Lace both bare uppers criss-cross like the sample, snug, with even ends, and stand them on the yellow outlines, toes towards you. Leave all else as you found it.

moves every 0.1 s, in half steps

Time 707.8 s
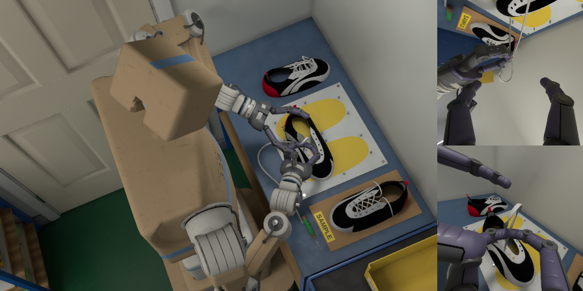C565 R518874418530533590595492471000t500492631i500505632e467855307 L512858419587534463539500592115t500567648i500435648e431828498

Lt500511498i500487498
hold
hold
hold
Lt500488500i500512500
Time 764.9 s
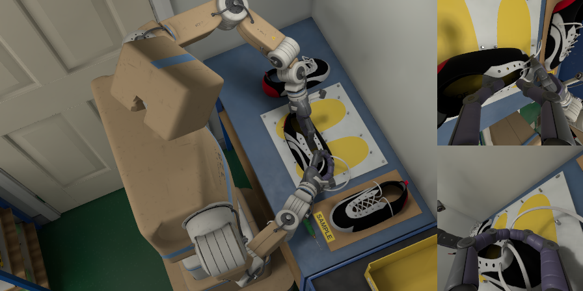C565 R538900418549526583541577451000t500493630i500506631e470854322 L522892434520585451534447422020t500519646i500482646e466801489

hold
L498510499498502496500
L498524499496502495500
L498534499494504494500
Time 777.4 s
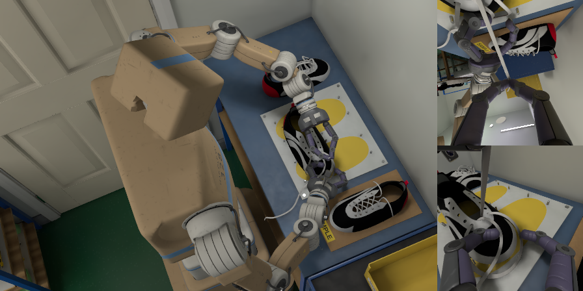C565 R538906411530547583591512460033t500475630i500525631e486851311 L536875408538535415592485535000t500505647i500493647e459824480

L520432456475486525500
L520414451490496508500
L519400446
L515408453
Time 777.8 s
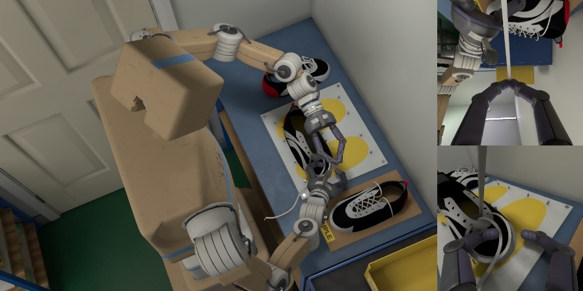C565 R538906411530547583591512460034t500474630i500525631e487851311 L540860398539530413591500541000t500505647i500493647e461823479

L508436467
L502468485
L499488495
Rt500500501
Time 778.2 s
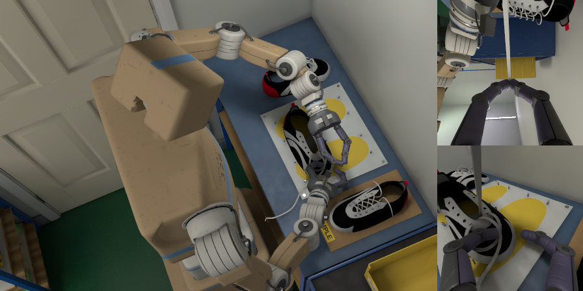C565 R538906411530547583591512460035t500474630i500525631e487851311 L542851394539530413591500541000t500505647i500493647e463821478

hold
hold
hold
hold
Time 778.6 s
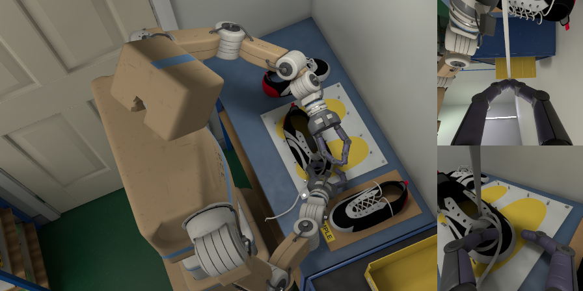C565 R538906411530546583591512460034t500474630i500525631e487851311 L542851394539530413591500541000t500505647i500493647e463821478

L497498501
hold
hold
Rt500501500
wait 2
R495490501
R491482499
R495472497
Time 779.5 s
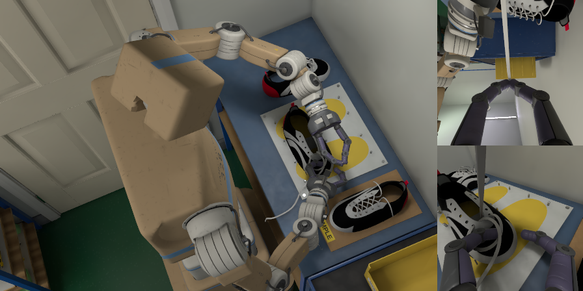C565 R538905411530547583591512460033t500475630i500525631e486852310 L542851394539530413591500541000t500505647i500493647e463821478

R502470489
R505482477
R504502467
R503518472
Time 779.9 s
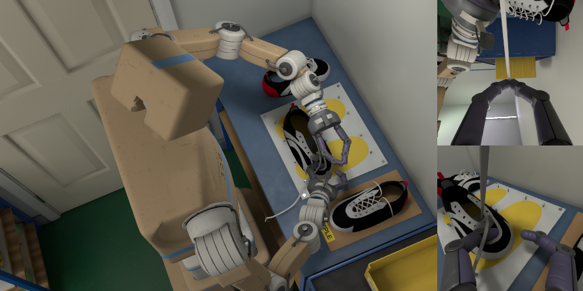C565 R538902407530547583591512460033t500475630i500525631e485851305 L542851394539530413591500541000t500505647i500493647e463821478

R503528480
R500526493
R495520504
R491504515
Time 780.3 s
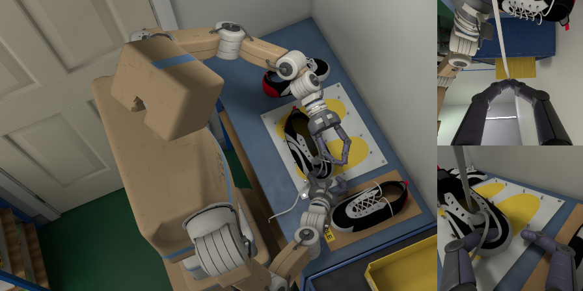C565 R539907405530546583591512460033t500475630i500525631e486851306 L542851394539530413591500541000t500505647i500493647e463821478

R487492520500502500500t500499500
R486488527
R486484527
R486486522
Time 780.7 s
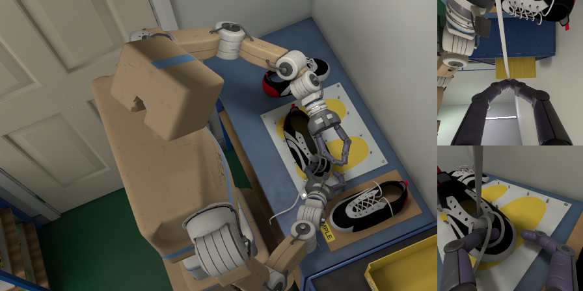C565 R537906410531546583591512460034t500474630i500525631e484852309 L542851394539530413591500541000t500505647i500493647e463821478

R489488519
R492490514
R496494507
hold
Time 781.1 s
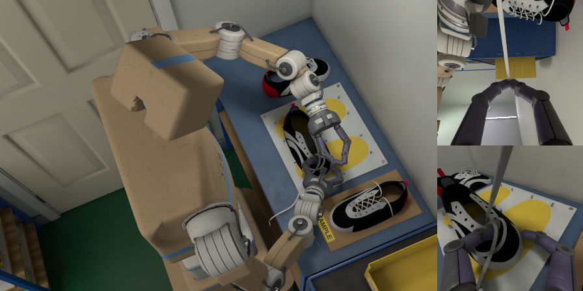C565 R535904413531546583591512460034t500474630i500525631e483852311 L542851394539530413591500541000t500505647i500493647e463821478

hold
R498496499
hold
hold
